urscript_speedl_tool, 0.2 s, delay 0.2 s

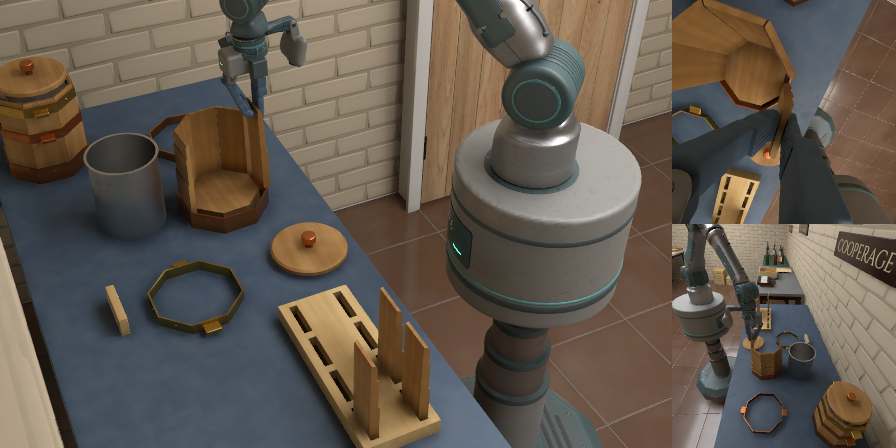R -168 1020 1613, 2 100 0, 88 -2 48, 8. Base. Camera 1247, 0 63 77, 100 1 0

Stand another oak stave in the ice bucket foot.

speedl(in_tool([0.014, 0.001, 0.002, 0.00, 0.00, 0.00]), a=5)
rq_move(254)
set_base([0.000, 0.000, 0.00])
